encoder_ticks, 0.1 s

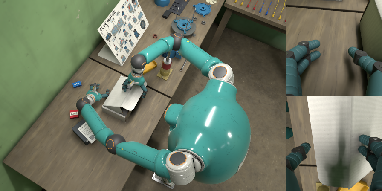R joints 78 45 -51 111 87 -97 75, 409 -58 966, -3 18 -98, 100 7 -2, 91, tips 0 -54 146, 12 53 147, -12 54 147. L joints 72 20 -45 38 107 -59 11, 626 -39 836, 10 -80 -59, -99 -10 -3, 52, tips 0 35 145, 12 -34 147, -12 -34 146. Torso joints 470. Base. Camera 124 471 2086, 19 -42 -89, -87 -48 5
2941,2557,1473,3308,3038,949,2902,91,0,-54,146,12,53,147,-12,54,147,2867,2270,1533,2479,3269,1381,2173,52,0,35,145,12,-34,147,-12,-34,146,470,0,0,2048

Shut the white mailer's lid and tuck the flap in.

2941,2555,1473,3300,3042,947,2898,89,0,-53,146,12,52,147,-12,53,147,2866,2272,1532,2484,3267,1384,2177,53,0,36,146,12,-34,147,-12,-34,146,470,0,0,2048
